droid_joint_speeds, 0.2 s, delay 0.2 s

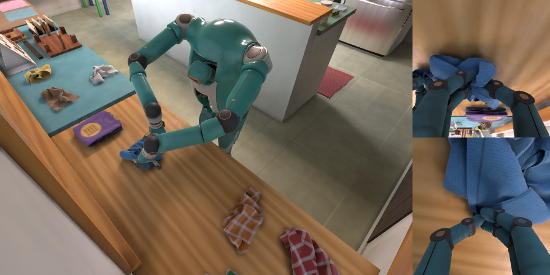R joints 81 21 -81 77 -101 77 -29, 447 29 809, 0 1 -100, 21 -98 -1, 0, tips 0 -5 142, 12 7 144, -12 6 144. L joints 75 38 -74 62 -74 58 30, 572 77 832, 4 -47 -88, 100 3 3, 1, tips 0 8 142, 12 -11 145, -12 -10 145. Torso joints 487. Base. Camera 827 775 1761, -46 -49 -74, -73 68 0

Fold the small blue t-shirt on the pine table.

[0.07, 0.06, 0.07, 0.02, 0.10, 0.08, 0.02, 1.00, 0.000, 0.000, 0.000, 0.000, 0.000, 0.000, 0.000, 0.000, 0.000, 0.00, 0.00, 0.00, 0.00, 0.00, 0.00, 0.00, 1.00, 0.000, 0.000, 0.000, 0.000, 0.000, 0.000, 0.000, 0.000, 0.000, 0.000, 0.000, 0.000, 0.00]
